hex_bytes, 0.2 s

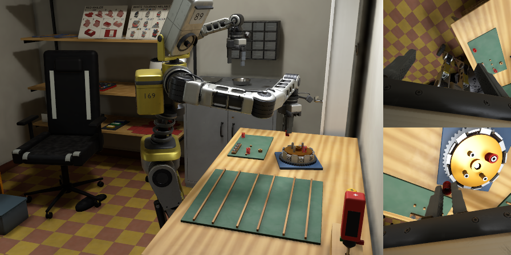R 400 517 1586, -1 100 1, 31 1 -95, 16. L 221 289 2011, 0 100 0, 46 0 -89, 110. Base. Camera 640, 0 30 95, 100 1 0

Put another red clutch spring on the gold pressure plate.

9319B182C800800800EED800800800800800800000800800800
